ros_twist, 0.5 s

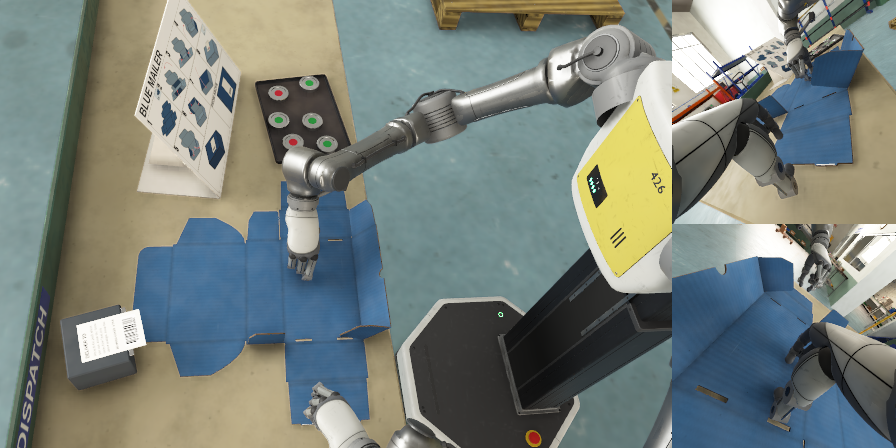R 604 -116 6, 1 1 -100, 7 100 1, 27, tips 15 21 121, 17 80 123, 7 47 80, -11 44 71. L 589 224 28, 16 -27 -95, -47 83 -31, 27, tips 15 -21 122, 17 -81 123, 7 -47 81, -11 -43 72. Base. Camera 725 492 1141, -15 -52 -84, -99 10 11

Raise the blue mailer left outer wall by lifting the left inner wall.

right_twist: {linear: {x: 0.000, y: 0.000, z: 0.000}, angular: {x: 0.00, y: 0.00, z: 0.00}}
right_gripper: {position: 0.033}
right_thumb: {thumb_x: 0.000, thumb_y: 0.000, thumb_z: 0.000}
right_index: {index_x: 0.000, index_y: 0.002, index_z: 0.000}
right_middle: {middle_x: 0.000, middle_y: 0.000, middle_z: 0.000}
right_ring: {ring_x: 0.000, ring_y: 0.000, ring_z: 0.000}
left_twist: {linear: {x: -0.002, y: -0.034, z: -0.028}, angular: {x: -0.01, y: 0.00, z: 0.00}}
left_gripper: {position: 0.027}
left_thumb: {thumb_x: 0.000, thumb_y: 0.000, thumb_z: 0.000}
left_index: {index_x: 0.000, index_y: 0.000, index_z: 0.000}
left_middle: {middle_x: 0.000, middle_y: 0.000, middle_z: 0.000}
left_ring: {ring_x: 0.000, ring_y: 0.000, ring_z: 0.000}
cmd_vel: {linear: {x: 0.000, y: 0.000}, angular: {z: 0.002}}
